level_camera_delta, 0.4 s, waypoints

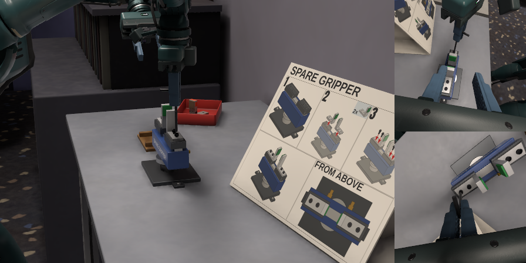R -47 345 1255, 1 100 0, 13 0 99, 5. L -106 276 1407, 23 58 -78, -96 1 -27, 42. Base. Camera 541, 0 31 95, 100 0 0

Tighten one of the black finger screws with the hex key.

R500500498500391500495 L500500500 B500500500
